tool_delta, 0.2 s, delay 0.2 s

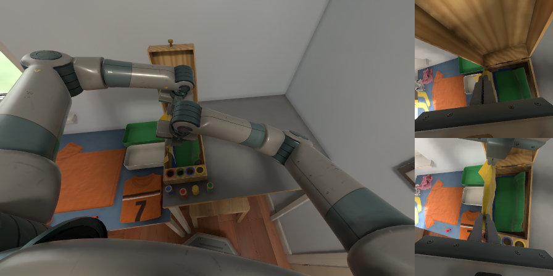R -154 516 375, -39 87 30, 92 37 12, 8. L -180 520 561, -38 87 31, 92 36 13, 3. Base. Head 10 52. Camera 676, 0 79 61, 100 0 0

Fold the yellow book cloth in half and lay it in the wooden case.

R498500502501500500496 L499499503501500500502 B500500500 E499500
